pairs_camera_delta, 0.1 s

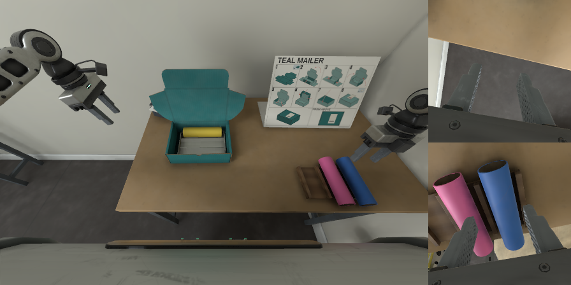R 508 52 480, -1 71 71, 100 3 -2, 56. L -345 -91 480, 21 57 80, 1 81 -58, 44. Base. Head 0 55. Camera 535, 0 -57 -82

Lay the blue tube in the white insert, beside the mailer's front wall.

R: position x=+0 y=+7 z=+7 rotation rx=+0.0 ry=+0.0 rz=-0.1 | L: position x=+0 y=+0 z=+0 rotation rx=+0.0 ry=-0.1 rz=-0.1 | base forward=+0 left=+0 turn_left=+0.0
